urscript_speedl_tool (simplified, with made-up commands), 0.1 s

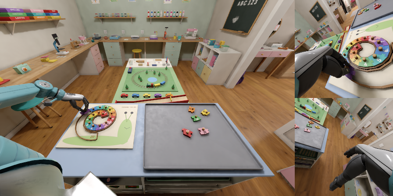R 521 177 -139, 0 100 0, 49 0 87, 96, tips 15 -12 123, 21 106 124, 4 106 125. L -411 470 435, 13 99 -11, -76 3 -65, 3, tips 15 -37 124, 24 -56 126, 6 -55 125. Base. Head 29 41. Camera 528, 0 65 76, 100 0 0

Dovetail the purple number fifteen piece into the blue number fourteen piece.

right: speedl(in_tool([0.000, 0.000, 0.000, 0.00, 0.00, 0.00]), a=5)
right: rq_move(0)
right: set_thumb([0.000, 0.000, 0.000])
right: set_index([0.000, 0.000, 0.000])
right: set_middle([0.000, 0.000, 0.000])
left: speedl(in_tool([-0.009, -0.007, 0.020, 0.02, 0.03, 0.05]), a=5)
left: rq_move(255)
left: set_thumb([0.000, 0.000, 0.000])
left: set_index([0.000, 0.000, 0.000])
left: set_middle([0.000, 0.000, 0.000])
set_base([0.000, 0.000, 0.00])
set_head([0.00, 0.00])
